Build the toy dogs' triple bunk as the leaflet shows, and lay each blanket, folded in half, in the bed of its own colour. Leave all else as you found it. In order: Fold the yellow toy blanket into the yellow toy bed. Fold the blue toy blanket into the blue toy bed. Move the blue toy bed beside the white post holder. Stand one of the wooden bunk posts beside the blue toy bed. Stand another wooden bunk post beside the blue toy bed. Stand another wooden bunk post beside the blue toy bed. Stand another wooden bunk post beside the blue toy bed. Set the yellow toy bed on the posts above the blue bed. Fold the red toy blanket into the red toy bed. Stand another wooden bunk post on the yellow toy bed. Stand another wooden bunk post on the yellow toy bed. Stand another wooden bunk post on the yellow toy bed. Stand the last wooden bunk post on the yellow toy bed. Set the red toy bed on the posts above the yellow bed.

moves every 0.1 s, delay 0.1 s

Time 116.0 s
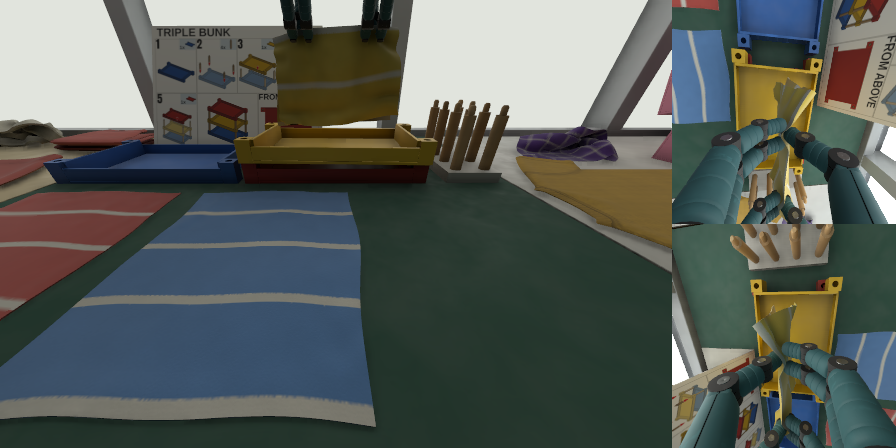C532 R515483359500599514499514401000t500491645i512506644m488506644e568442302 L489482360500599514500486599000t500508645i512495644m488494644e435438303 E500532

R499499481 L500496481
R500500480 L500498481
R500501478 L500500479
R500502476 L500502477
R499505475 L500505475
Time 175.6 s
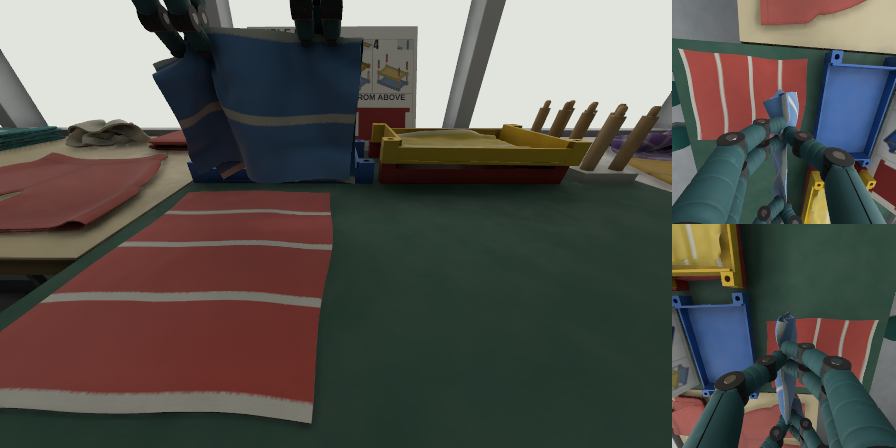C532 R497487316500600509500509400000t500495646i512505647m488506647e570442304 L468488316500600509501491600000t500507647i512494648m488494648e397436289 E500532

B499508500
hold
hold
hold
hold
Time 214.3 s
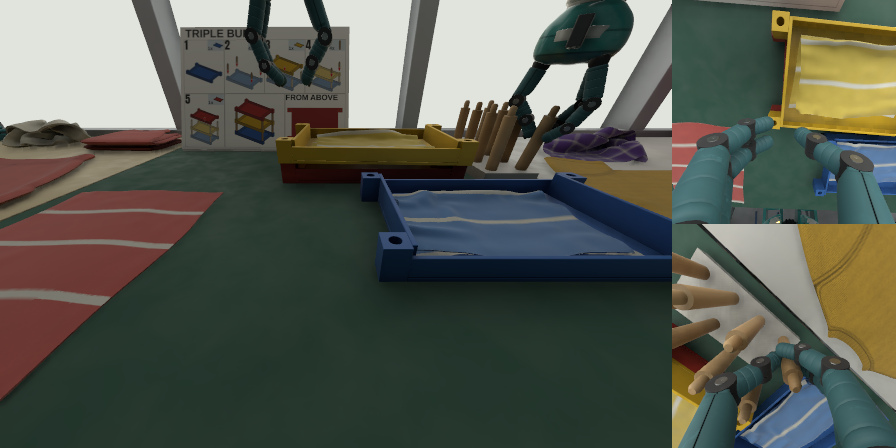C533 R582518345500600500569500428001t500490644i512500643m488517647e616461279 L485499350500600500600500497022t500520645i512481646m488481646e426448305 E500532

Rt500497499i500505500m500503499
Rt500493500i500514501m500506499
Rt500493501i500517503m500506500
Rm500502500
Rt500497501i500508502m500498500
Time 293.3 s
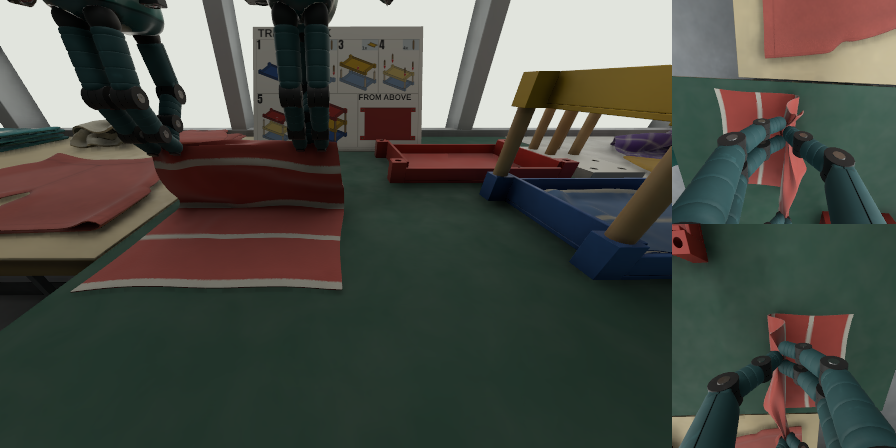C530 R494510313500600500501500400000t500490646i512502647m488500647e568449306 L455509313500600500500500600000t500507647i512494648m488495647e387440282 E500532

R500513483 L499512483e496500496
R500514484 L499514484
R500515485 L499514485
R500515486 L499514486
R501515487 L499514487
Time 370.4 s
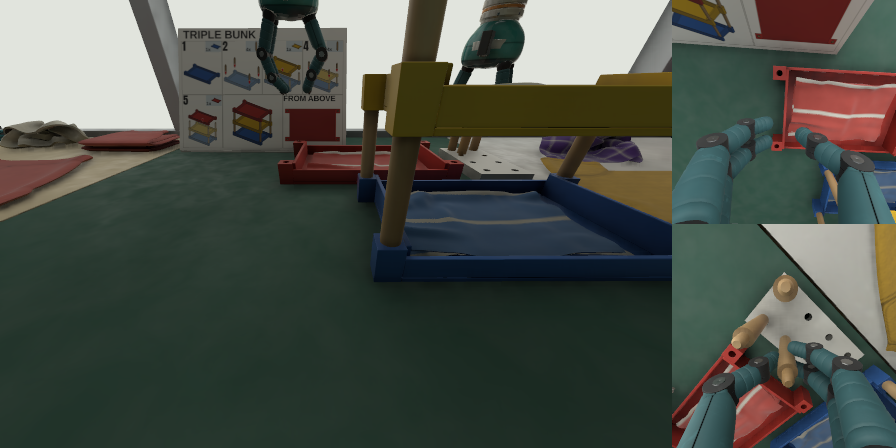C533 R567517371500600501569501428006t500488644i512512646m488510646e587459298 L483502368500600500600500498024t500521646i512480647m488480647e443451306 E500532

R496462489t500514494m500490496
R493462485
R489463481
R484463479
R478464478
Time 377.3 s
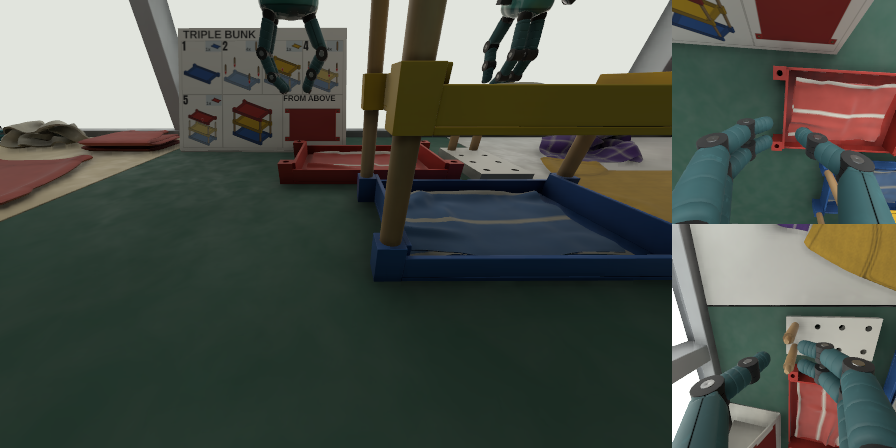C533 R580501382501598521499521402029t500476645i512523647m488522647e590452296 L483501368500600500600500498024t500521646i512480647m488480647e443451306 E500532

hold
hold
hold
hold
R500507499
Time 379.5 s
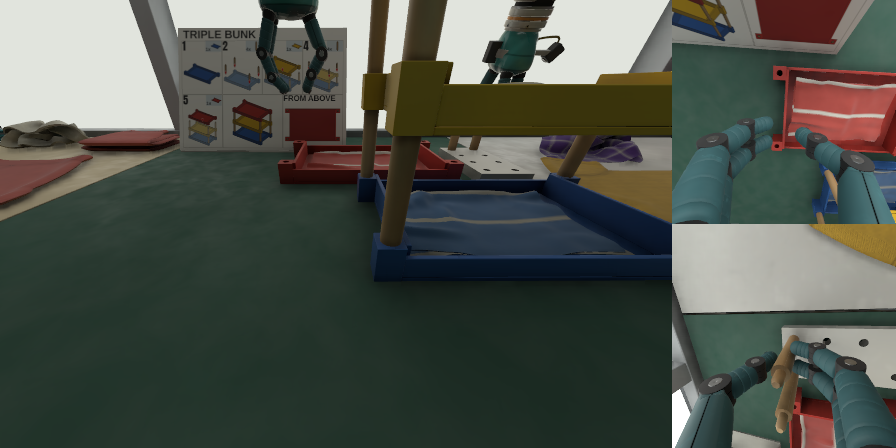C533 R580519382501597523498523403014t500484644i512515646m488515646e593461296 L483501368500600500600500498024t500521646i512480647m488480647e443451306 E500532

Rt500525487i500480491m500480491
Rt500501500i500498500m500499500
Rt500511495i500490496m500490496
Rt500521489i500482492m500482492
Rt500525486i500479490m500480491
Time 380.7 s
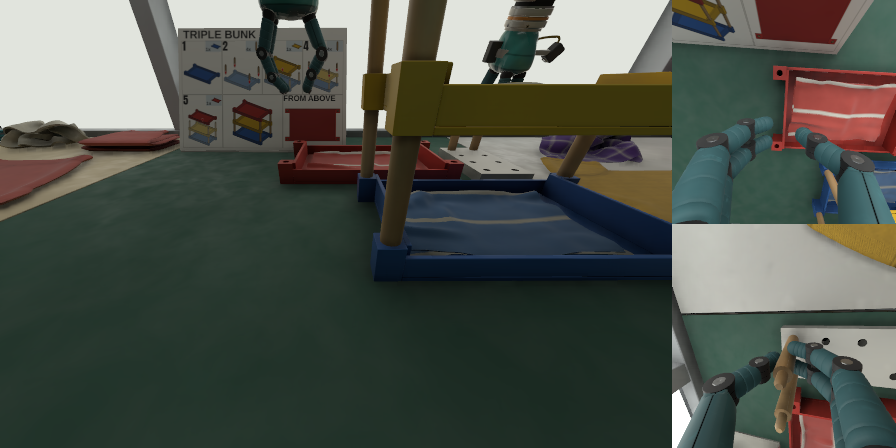C533 R580519382501598522498522403007t500489644i512512646m488514646e593461296 L483501368500600500600500498024t500521646i512480647m488480647e443451306 E500532

R500485500
R500472498501499500500
R500464492501497500500t500518491
R502464485500496500500i500487494
R503463481499495500500t500515493i500489496m500484494
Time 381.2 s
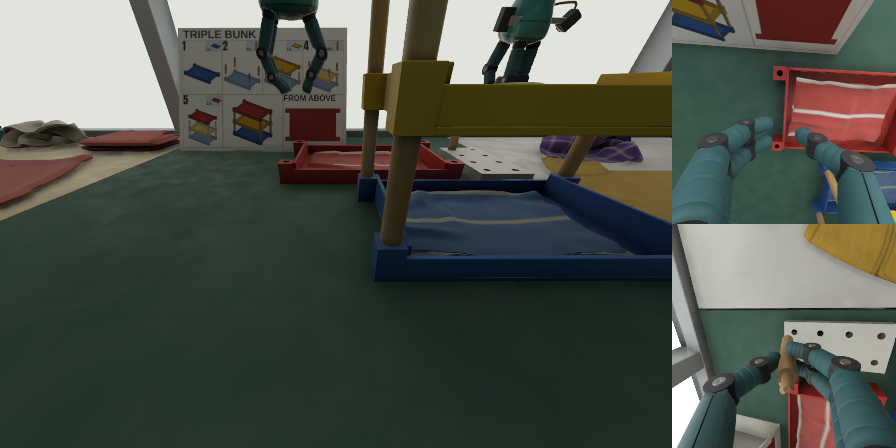C533 R580506380500597523501523403005t500489644i512509645m488513646e595456294 L483501368500600500600500498024t500521646i512480647m488480647e443451306 E500532

R503462477499493500500t500511495i500492497m500488495e519477484
R503462472499491500500
R503462468499489500500t500512495m500487495
R503464465499488500500t500514494i500490496m500485494
R503469462499488500500t500516492i500489495m500484493
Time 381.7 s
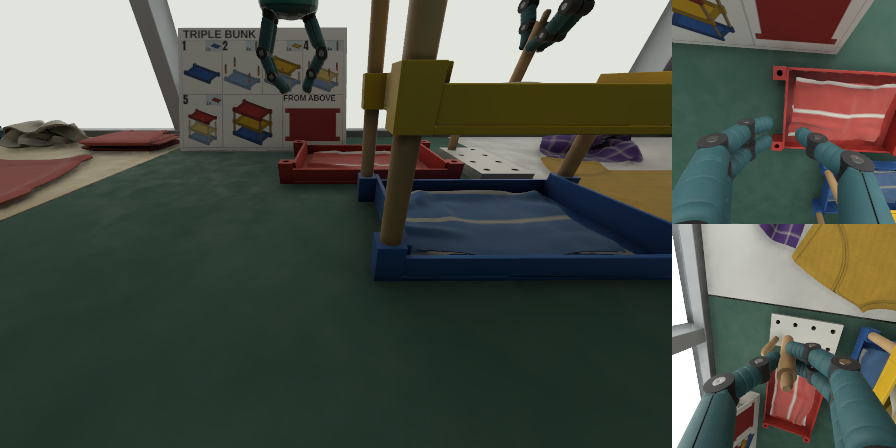C533 R582485365497597522517522404006t500489644i512510645m488513646e606444284 L483501368500600500600500498024t500521646i512480647m488480647e443451306 E500532

R503477459499489500500
R503484457498489500500i500488495m500483493
R502488453498488500500
R502491451499488500500
R502493450499488500500
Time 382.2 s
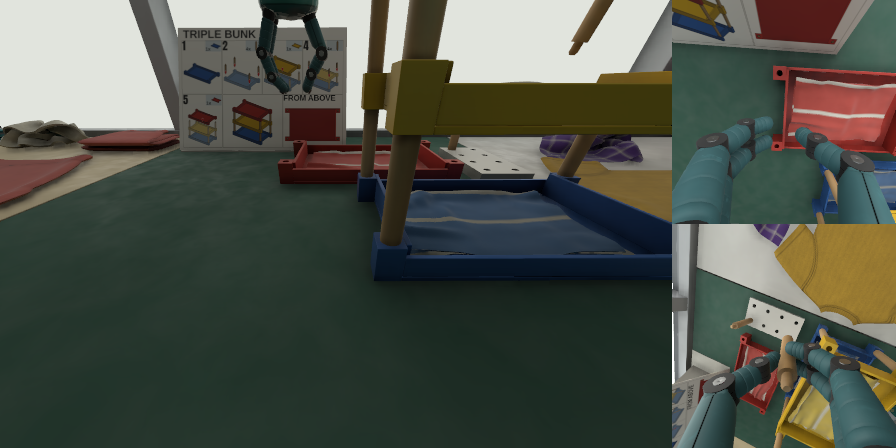C533 R583475340493598520538521410005t500489644i512510645m488513646e620440268 L483501368500600500600500498024t500521646i512480647m488480647e443451306 E500532

R502494449498489500500
R501497450498489500500
R500499452498489501500t500515493i500489496m500484493
R500500454499490501500
R499501456499492500500
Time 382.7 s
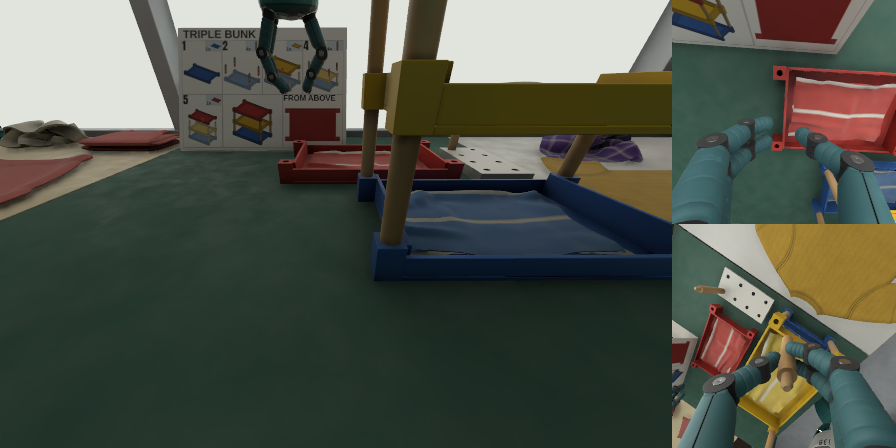C533 R583473313489598517556520419005t500489644i512509646m488513646e630439248 L483501368500600500600500498024t500521646i512480647m488480647e443451306 E500532

R498502458499493500500
R498503460498493500500i500490496
R498504463498493501500t500514494i500491496
R498505468499494501500m500485494
R499503481499496500500t500511495i500493497m500487495
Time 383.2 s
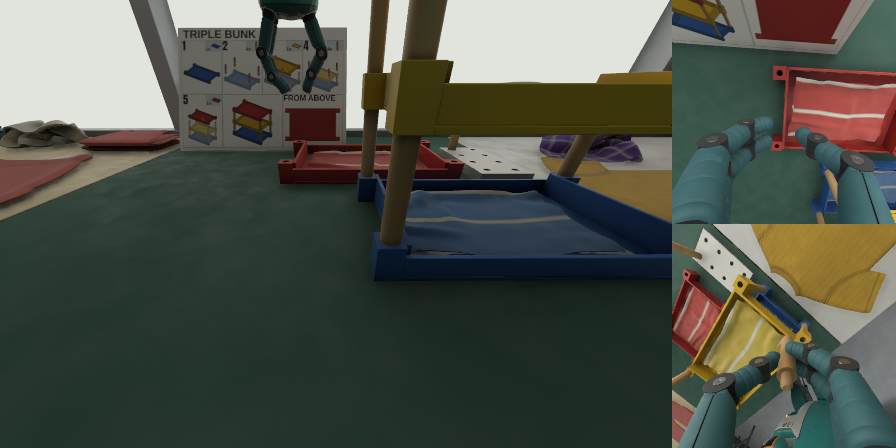C533 R581475291487598514566519427006t500489644i512509646m488513646e633438228 L483501368500600500600500498024t500521646i512480647m488480647e443451306 E500532

Rt500510496i500495498m500488496
Rt500508497m500489496
R500500501i500495498
Ri500496499m500490496
R500501500498500499500t500508497
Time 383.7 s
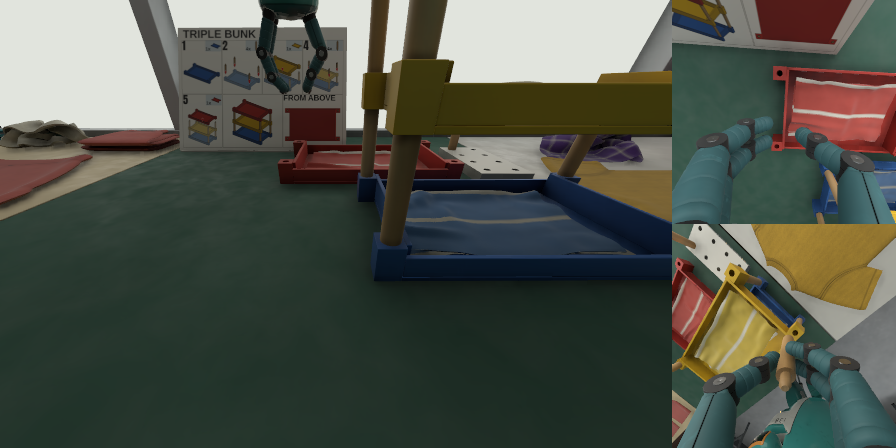C533 R581475287487598513568518429006t500488645i512510646m488513646e633438224 L483501368500600500600500498024t500521646i512480647m488480647e443451306 E500532

R500503501496500497500
R500504501496500496500t500507497i500496498m500491496
R500503501496500496500i500497498
R500503501495500496500
R500503501495500496500i500497499
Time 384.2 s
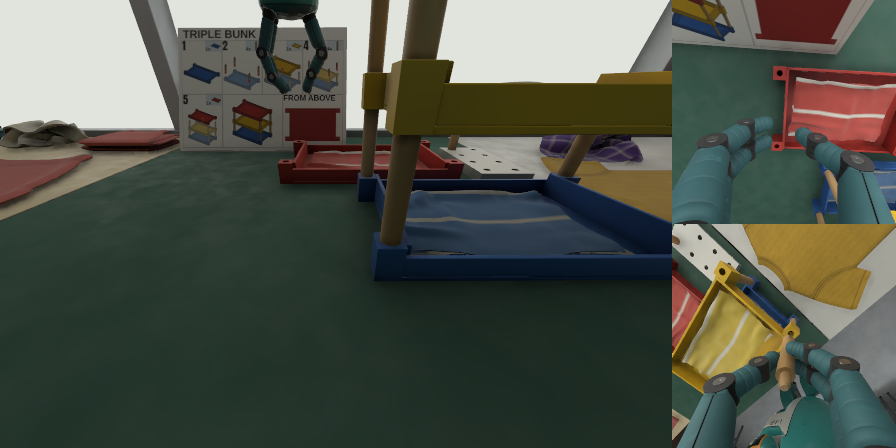C533 R581477288493600506568509428007t500488645i512510646m488513646e633438230 L483501368500600500600500498024t500521646i512480647m488480647e443451306 E500532

Rt500508497i500496499m500490496
R500501500
Rt500509496i500495498
Rm500489496
hold
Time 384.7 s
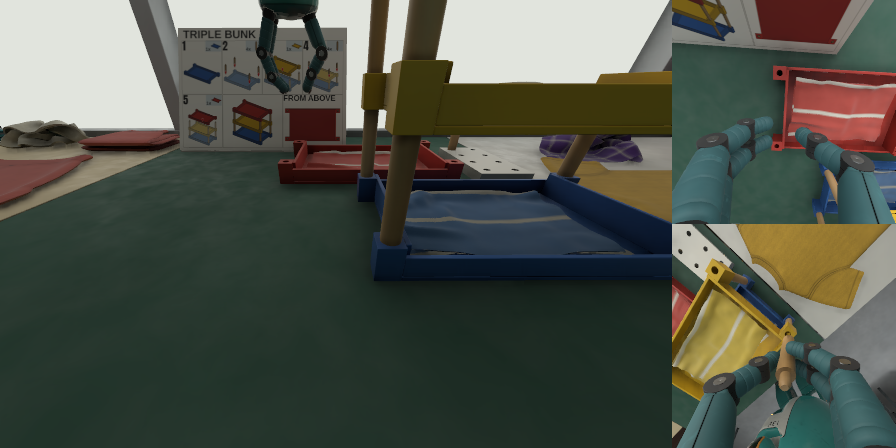C533 R581477288496600502569505427007t500488645i512510646m488513646e633438234 L483501368500600500600500498024t500521646i512480647m488480647e443451306 E500532

R500502500
R500504500501500500500
R500505500501500501500
R500506500501500501500
R500506500
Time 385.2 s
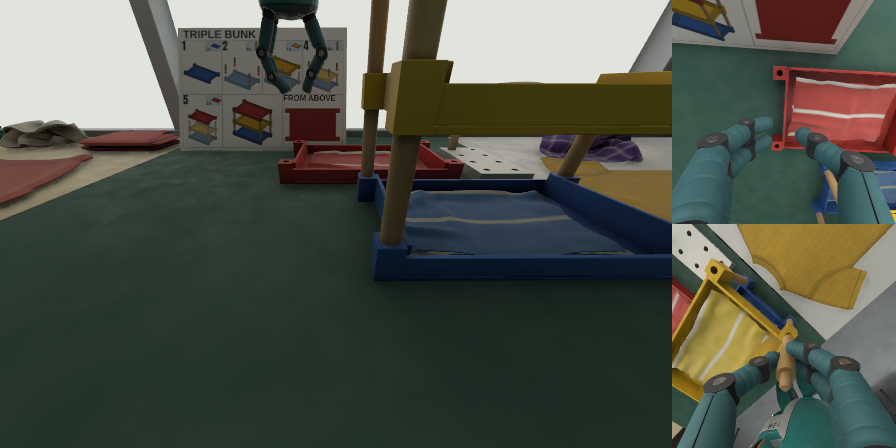C533 R581479288495600504569506427006t500488645i512510646m488513646e633438232 L483501368500600500600500498024t500521646i512480647m488480647e443451306 E500532

R500506500501500500500
R500506500
R500506500
R500506500
R500506500
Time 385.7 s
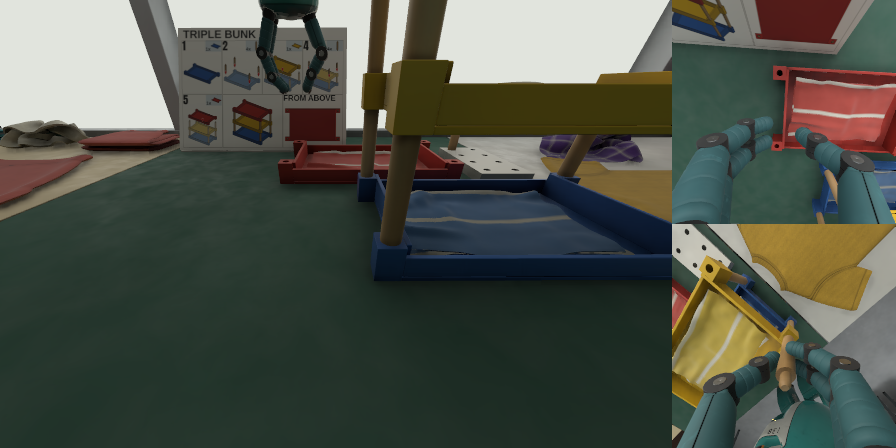C533 R581483288495600505569507428006t500488645i512510646m488513646e633439231 L483501368500600500600500498024t500521646i512480647m488480647e443451306 E500532

R500506500
R500505500
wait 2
Rt500508497i500496499m500491496
R500500500t500503499i500499500m500497499
R500499500t500499500i500501500m500501500
Rt500498500i500502500m500502500
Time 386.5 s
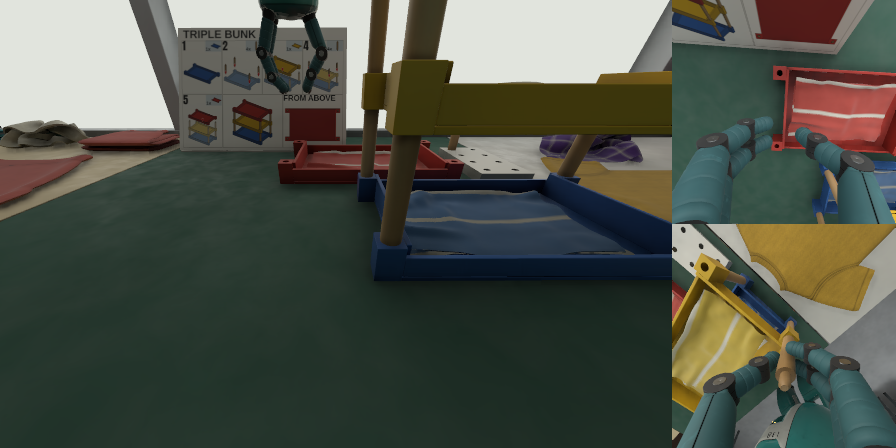C533 R581485288495600505569507428007t500488645i512510646m488514646e633439230 L483501368500600500600500498024t500521646i512480647m488480647e443451306 E500532

Rt500497500i500503500m500503500
Rt500496500i500504500m500504500
Rt500491500i500511500m500509500
Rm500506500
hold
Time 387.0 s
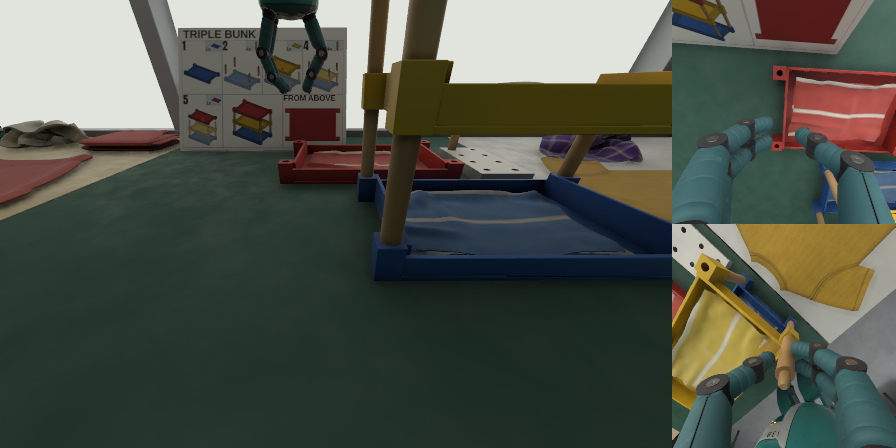C533 R581484288495600505569507428022t500480645i512518646m488521646e633439230 L483501368500600500600500498024t500521646i512480647m488480647e443451306 E500532

R500497500
R501485499501500497500
R503473499501500494500
R508467505
R513468513
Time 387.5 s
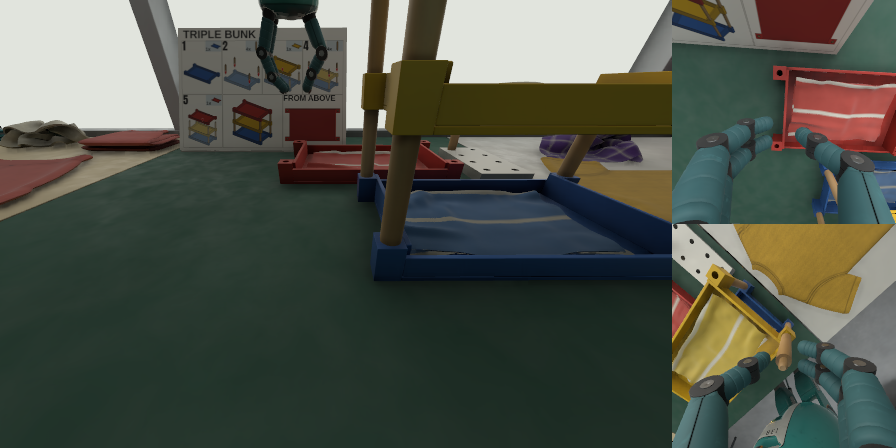C533 R582476288500600506569504428029t500476645i512523646m488523646e633438232 L483501368500600500600500498024t500521646i512480647m488480647e443451306 E500532

R511478523500502500500
R504490531501505500500e494498524
R498496541502507500500e491497530
R496497548503508500500e488498536
R495500549503509500500e486499536
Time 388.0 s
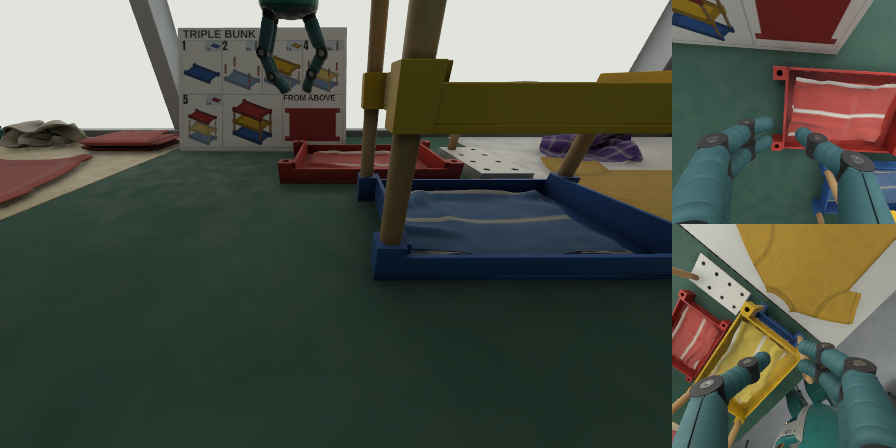C533 R586467305500600507563506422029t500476645i512523646m488523646e630437245 L483501368500600500600500498024t500521646i512480647m488480647e443451306 E500532

R494502549503511501500
R491503548503513502500
R488505548504514502500
R486507548504514501500
R485508547504513501500
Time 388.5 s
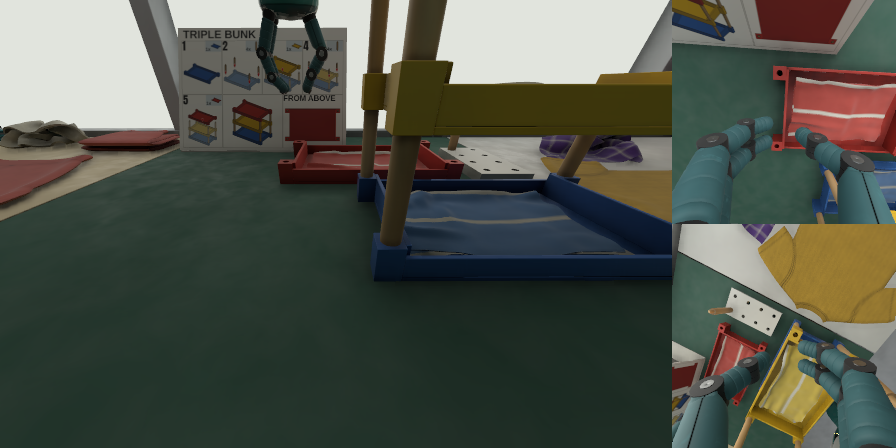C533 R581469332500599513544511411029t500476645i512523646m488523646e621438265 L483501368500600500600500498024t500521646i512480647m488480647e443451306 E500532

R485509547504513502500
R485510545504514502500
R486511543504513502500e474502525
R488511543504512502500e473502523
R489513541504511502500
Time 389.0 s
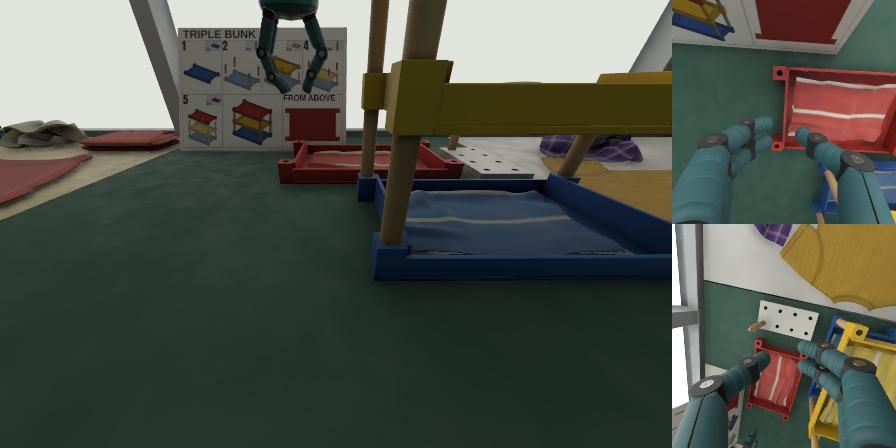C533 R574474357500598518520518404029t500476645i512523646m488523646e607439282 L483501368500600500600500498024t500521646i512480647m488480647e443451306 E500532

R490517538503510502500
R491521535503509501500
R492522533503508501500
R492522530503507502500
R493519526502506502500
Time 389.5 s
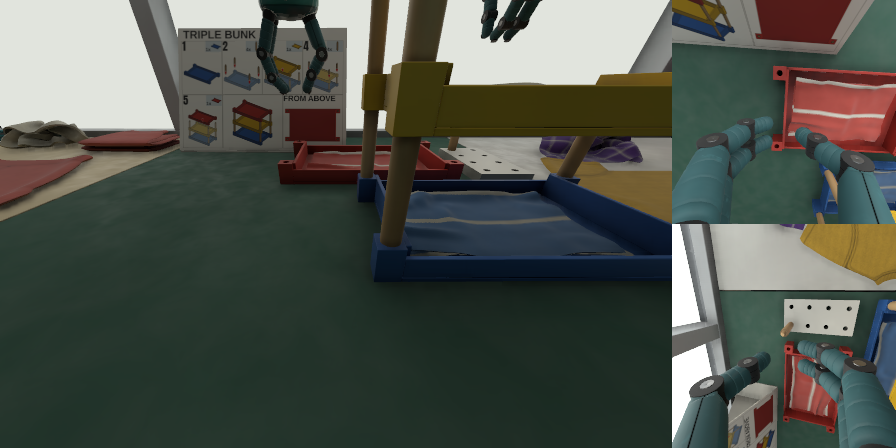C533 R569484377501597522503522403029t500476645i512523646m488523646e592444294 L483502368500600500600500498024t500521646i512480647m488480647e443451306 E500532

R496511516502504501500
R499504505
hold
hold
hold
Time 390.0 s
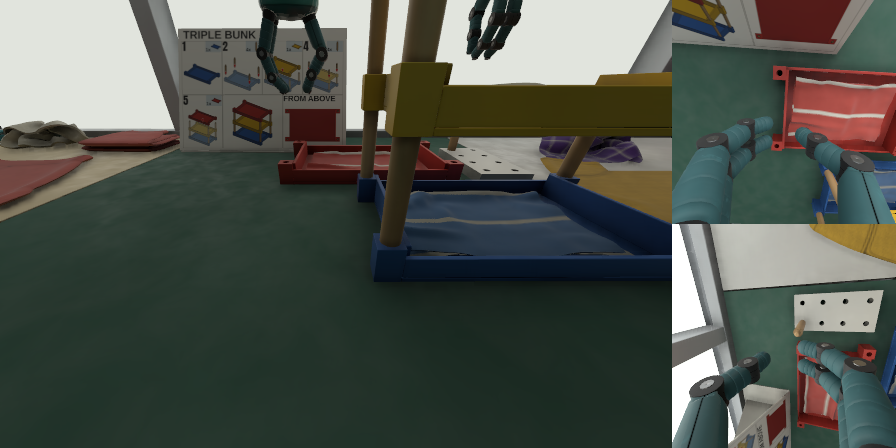C533 R568488383501597525498525403029t500476645i512523646m488523646e585447297 L483501368500600500600500498024t500521646i512480647m488480647e443451306 E500532

Re499493499
R500499501e497488499
Re498487497
Re498490499
Re497485497 Le500497500
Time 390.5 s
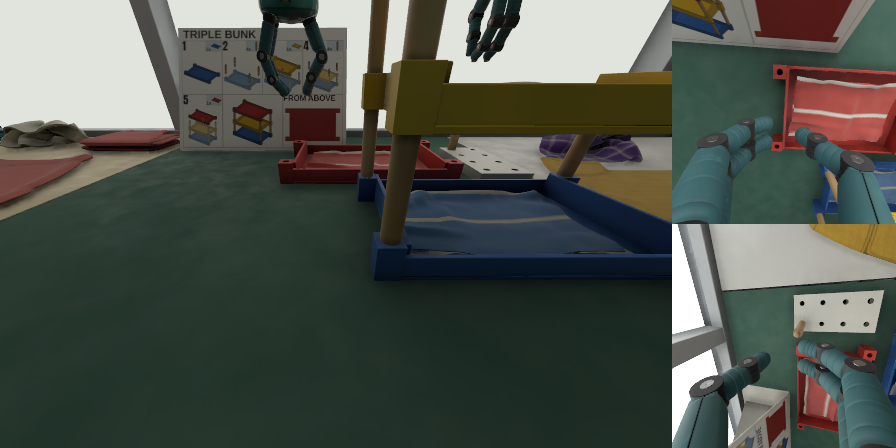C533 R568488383501597524498524403029t500476645i512523646m488523646e584443297 L483502368500600499600500498024t500521646i512480647m488480647e443451306 E500532

Re496489497
R499500500e494488498
Re494488498
Re495490498
Re494490497
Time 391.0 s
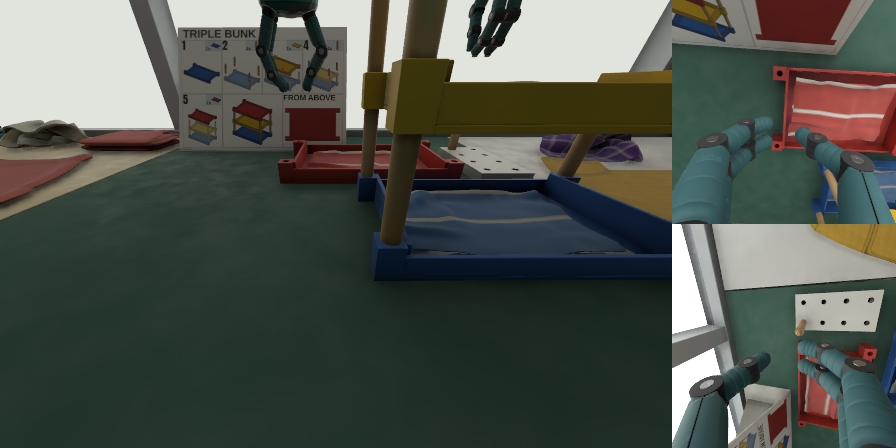C533 R568487383501597524497524403029t500476645i512523646m488523646e581436295 L483501368500600500600500498024t500521646i512480647m488480647e443450306 E500532

Re493490498
R499498500e493490497
Re495494499
hold
hold
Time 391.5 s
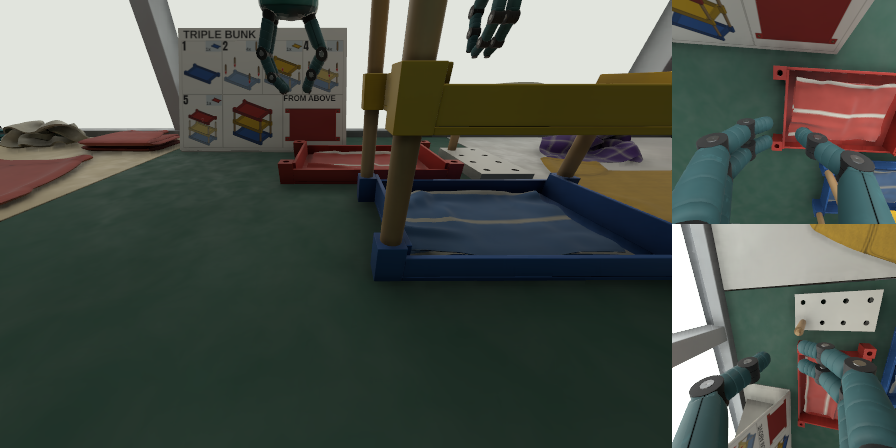C533 R568487383501597524497524403029t500476645i512523646m488523646e578431295 L483501368500600500600500498024t500521646i512480647m488480647e443451306 E500532

hold
hold
R500509500
R500519500
R501523501500499499500
R501522501
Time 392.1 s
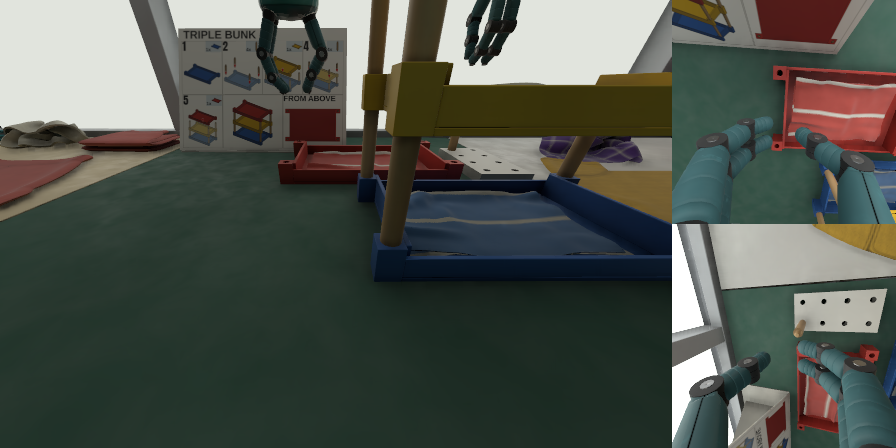C533 R568492383500597524497524403029t500476645i512523646m488523646e579433295 L483501368500600500600500498024t500521646i512480647m488480647e443451306 E500532

R500521500
R500519500
R500512500
hold
R500500500
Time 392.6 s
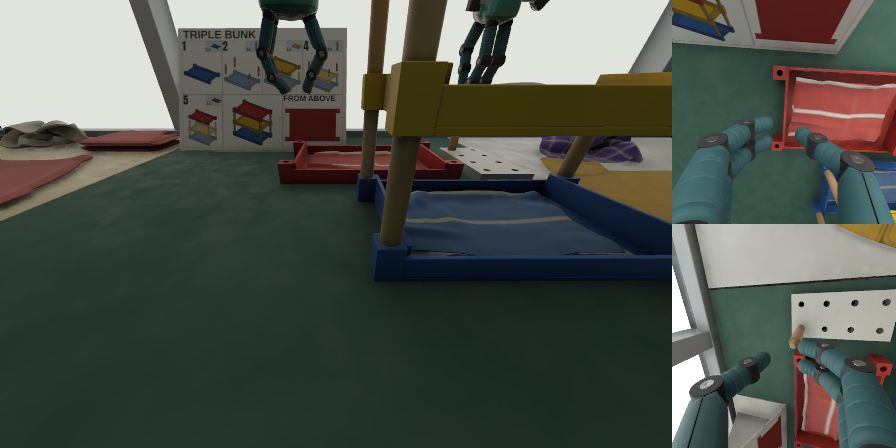C533 R568502383501597524498524403029t500476645i512523646m488523646e580436296 L483502368500600500600500498024t500521646i512480647m488480647e443451306 E500532

hold
R500501500
R501506499499500500500
R501511499497500500500
R501515499495500500500
R500516500495500500500
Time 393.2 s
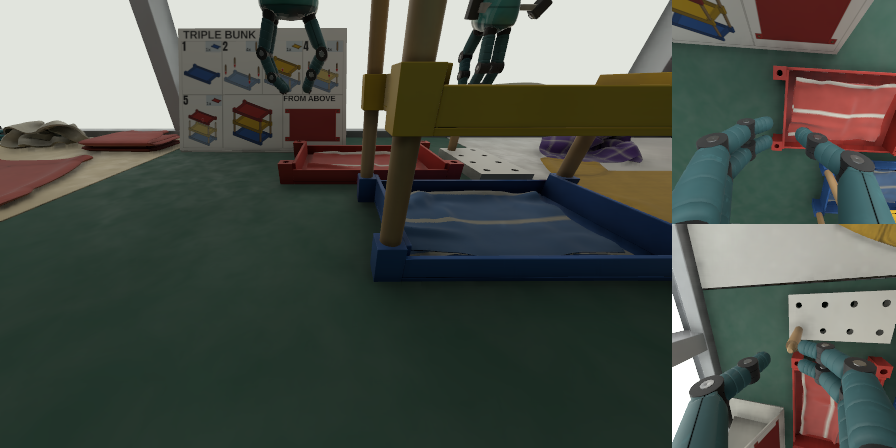C533 R568505382501598521498521402029t500476645i512523646m488523646e580438297 L483501368500600500600500498024t500521646i512480647m488480647e443451306 E500532

R500517500
R500517500
R501517500
R500516500
R500515500
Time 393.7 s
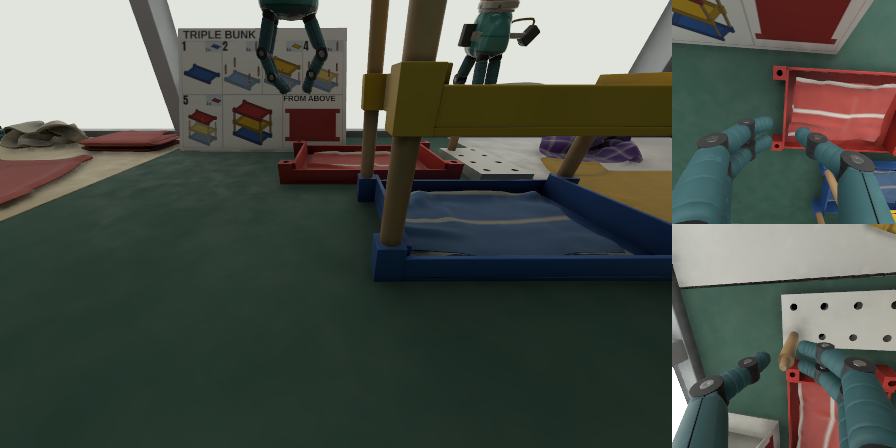C533 R568514382501598518498518402029t500476645i512523646m488523646e578444299 L483501368500600500600500498024t500521646i512480647m488480647e443451306 E500532

R500513500
R500507500
hold
R500500500
hold
Rt500503500i500497500m500496500
Rt500511500i500489500m500488500
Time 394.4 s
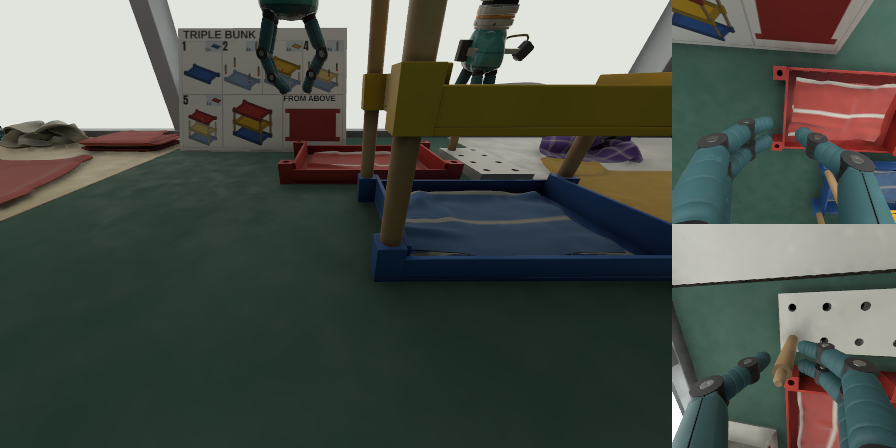C533 R568519382501598518498518402029t500476645i512523646m488523646e578447299 L483501368500600500600500498024t500521646i512480647m488480647e443451306 E500532

hold
Rt500502499i500498499m500498499
Rt500512495i500491497m500490496
Rt500521490i500484494m500484493
Rt500528485i500478490m500478490
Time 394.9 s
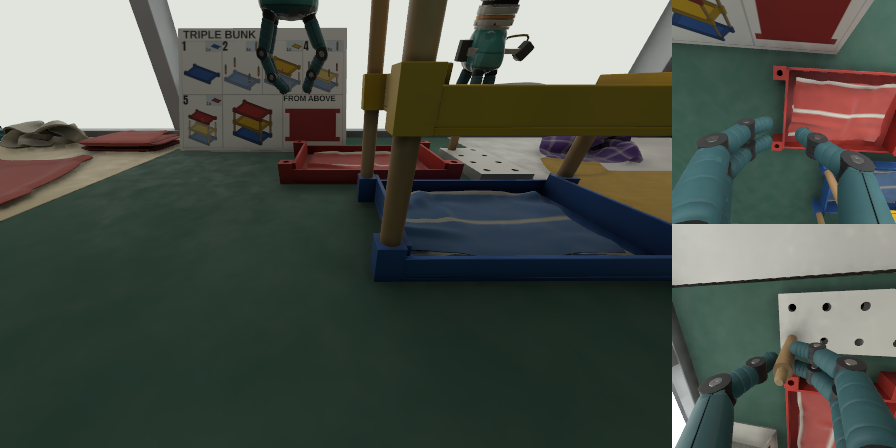C533 R568519382501598518498518402008t500487644i512514645m488512645e578447299 L483501368500600500600500498024t500521646i512480647m488480647e443451306 E500532

Rt500526485i500477489m500479490
Rt500524486
Rt500523487i500478490
Rt500522487m500480491
Rt500522488i500479491
hold
R500498501t500521489i500480491m500481492
R500486500
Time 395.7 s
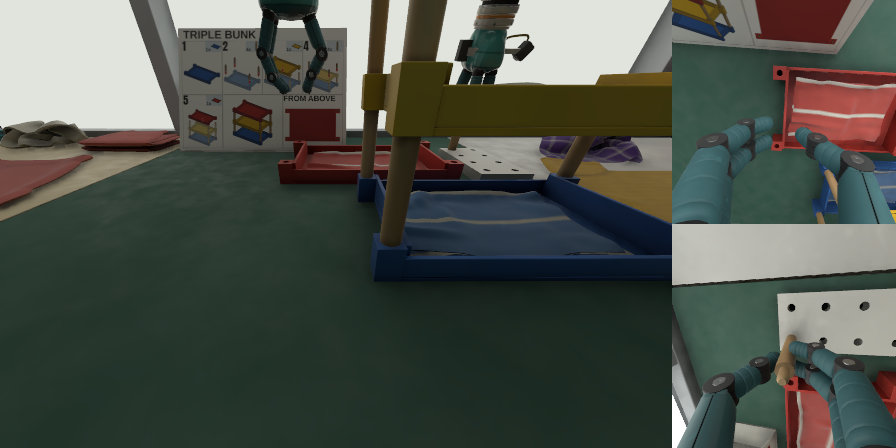C533 R568519382501598517498517402006t500489643i512513646m488511645e578447300 L483501368500600500600500498024t500521646i512480647m488480647e443451306 E500532

R500472498500499500500t500520489m500482492
R502464494500497500500i500481492m500483492
R503463488500496500500t500518490m500487493
R504462483500494500500t500517491i500482492m500488494e516469483
R505463478499492500500t500516492m500489495e517469481
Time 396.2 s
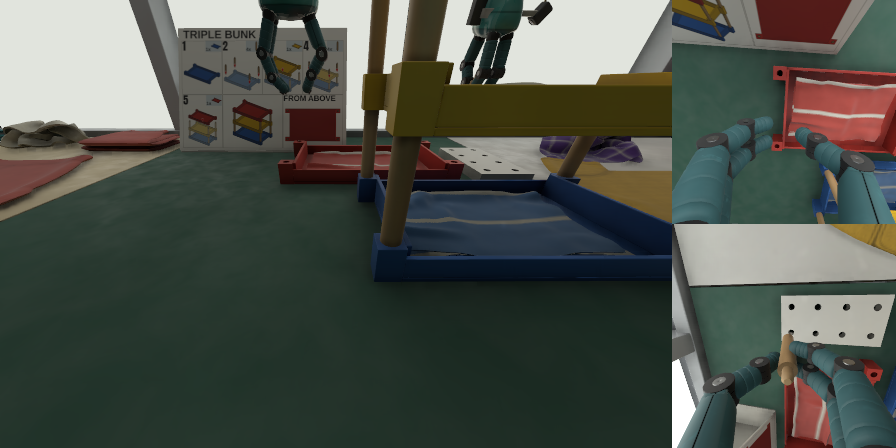C533 R569504379500598518502518402004t500490643i512514646m488509645e581438296 L483501368500600500600500498024t500521646i512480647m488480647e443451306 E500532

R507463473498489500500
R509462470498486499500
R510466467497485499500
R511470465497484500500t500515493m500490495
R512476463496484499500
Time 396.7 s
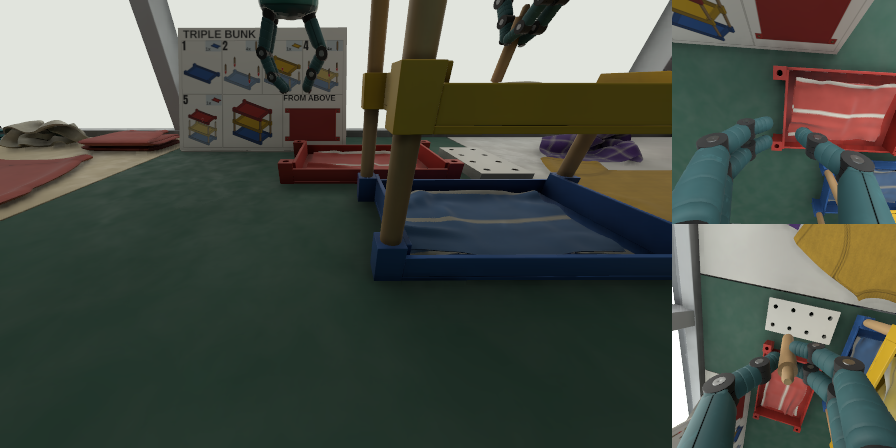C533 R573484364498599515524515404005t500490643i512514646m488509645e593423283 L483501368500600500600500498024t500521646i512480647m488480647e443451306 E500532

R512483463496484499500e527496476
R512487463497483499500
R513490462497483498500
R511493462497484498500e526507478
R509497464497485499500
